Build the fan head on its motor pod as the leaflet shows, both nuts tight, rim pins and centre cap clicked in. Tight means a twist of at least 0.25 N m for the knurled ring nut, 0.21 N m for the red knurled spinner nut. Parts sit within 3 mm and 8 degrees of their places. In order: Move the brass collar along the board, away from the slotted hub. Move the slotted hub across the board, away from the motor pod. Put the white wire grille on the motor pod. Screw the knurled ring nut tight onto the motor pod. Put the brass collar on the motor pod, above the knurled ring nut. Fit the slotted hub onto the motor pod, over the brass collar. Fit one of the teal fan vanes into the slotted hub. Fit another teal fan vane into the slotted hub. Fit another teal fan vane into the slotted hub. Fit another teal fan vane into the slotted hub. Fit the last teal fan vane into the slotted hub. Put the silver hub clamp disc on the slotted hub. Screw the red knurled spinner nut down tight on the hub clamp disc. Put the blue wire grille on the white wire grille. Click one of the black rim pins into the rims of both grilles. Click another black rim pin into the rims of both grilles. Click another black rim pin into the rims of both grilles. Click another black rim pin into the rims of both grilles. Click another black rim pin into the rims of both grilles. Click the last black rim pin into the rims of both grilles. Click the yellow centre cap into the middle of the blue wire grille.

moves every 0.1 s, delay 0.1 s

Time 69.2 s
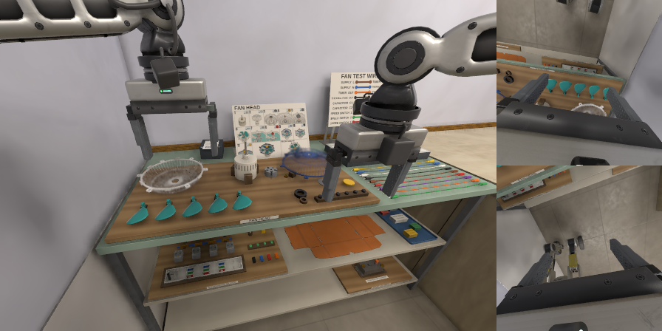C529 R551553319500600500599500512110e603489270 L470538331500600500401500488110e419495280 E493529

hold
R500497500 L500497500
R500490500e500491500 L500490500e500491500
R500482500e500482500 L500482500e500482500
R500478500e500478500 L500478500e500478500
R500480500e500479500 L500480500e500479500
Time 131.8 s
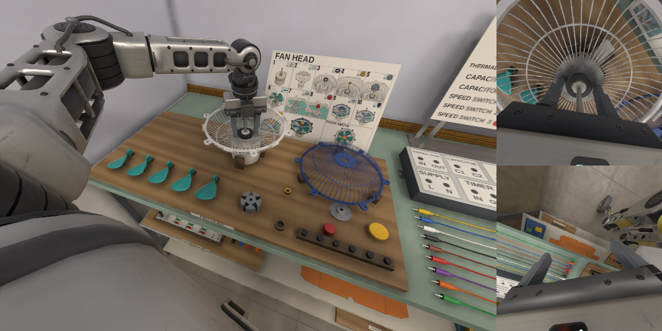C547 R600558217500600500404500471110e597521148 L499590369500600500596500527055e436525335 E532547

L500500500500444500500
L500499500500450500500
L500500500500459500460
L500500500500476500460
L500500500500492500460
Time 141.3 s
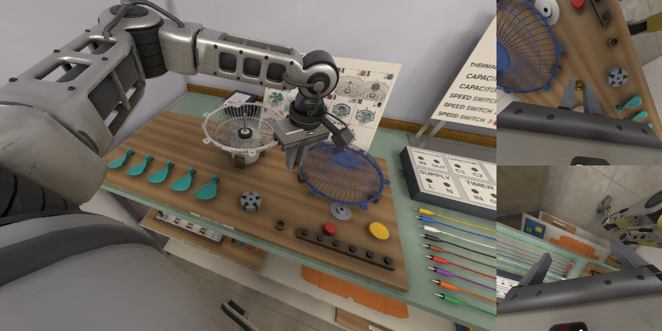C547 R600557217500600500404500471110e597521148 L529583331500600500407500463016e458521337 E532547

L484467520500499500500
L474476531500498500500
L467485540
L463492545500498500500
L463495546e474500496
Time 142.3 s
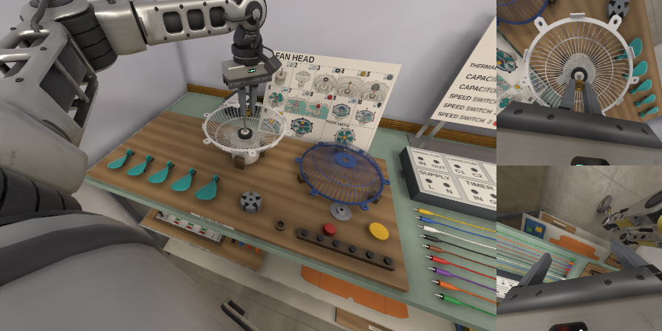C547 R600557217500600500404500471110e597521148 L500570368500600500409500459016e436518334 E532547

hold
hold
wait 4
L500502502
L500505503
L500508502
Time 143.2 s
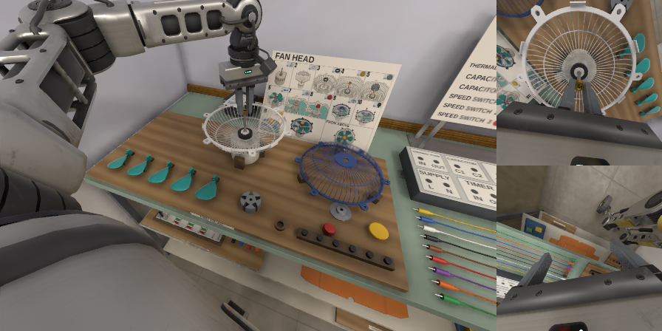C547 R600557217500600500404500471110e597521148 L499571369500600500409501459016e435519334 E532547

L500511500
L500520500
L500526500
L500525500
L500521500
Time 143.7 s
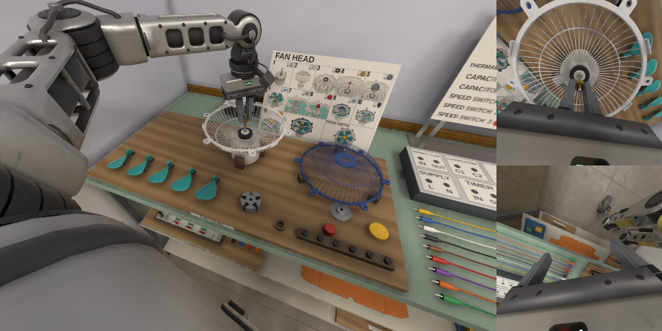C547 R600557217500600500404500471110e597521148 L499579369500600500409500458016e435522335 E532547

L500515500
L500510500
hold
hold
L500501500499500501510
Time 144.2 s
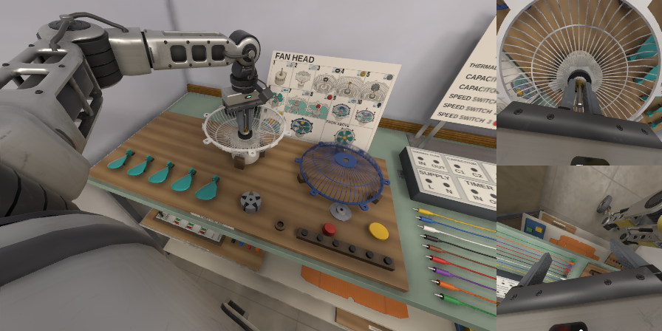C547 R600557217500600500404500471110e597521148 L499586370501600500409501458016e435524335 E532547

L500501500499500501507
L500498500500500500500
L500486500
L501473498e498487498
L502466488501500500500
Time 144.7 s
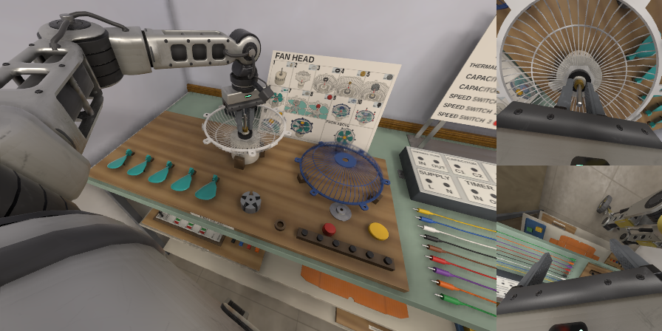C547 R600557217500600500404500471110e597521148 L499584369500600500409500458023e435524335 E532547

L503467476502499501500
L505480460503498502500
L506496446504498503540
L507506439504498503540
L507510439505497503533e503494500
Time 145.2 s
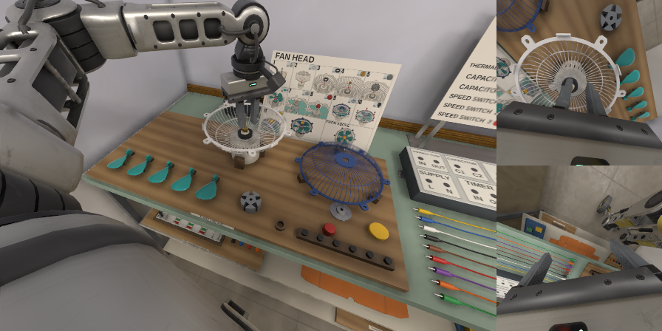C547 R600557217500600500404500471110e597521148 L501572353497600505410500457041e432518333 E532547

L508514439505497502500
L507519442504498502500
L505528453503498502500
L502536468502498502500
L500542483
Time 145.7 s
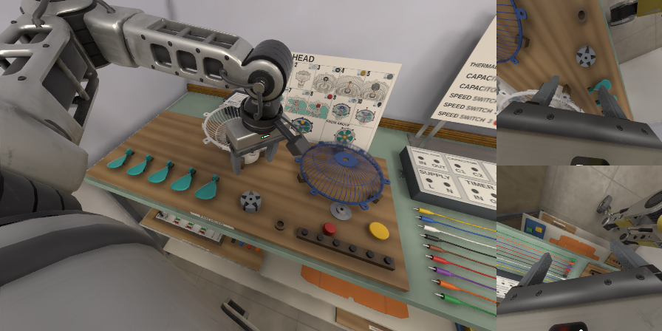C547 R600557217500600500404500471110e597521148 L504580323493599514412500453074e439517335 E532547

L498544494500500500500
L497539501
L497530504
L499517503
hold
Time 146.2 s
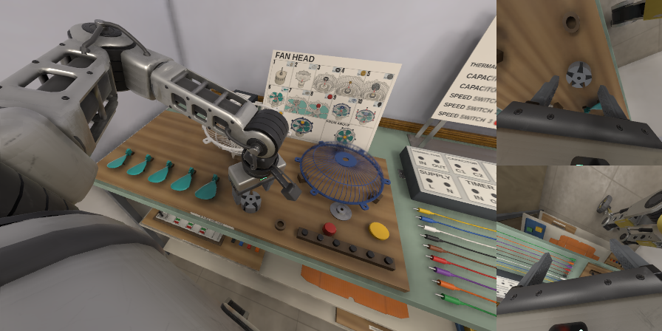C547 R600557217500600500404500471110e597521148 L503601319492599515412500452074e443527337 E532547

hold
hold
hold
L500508501e501500501
L500516501
L499519502
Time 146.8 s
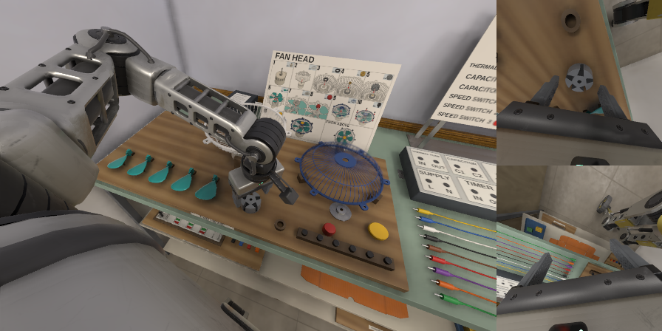C547 R600558217500600500404500471110e597522148 L503606320492599515412500452074e443529337 E532547

L499516502
L499509502
hold
hold
L500500500500500500460
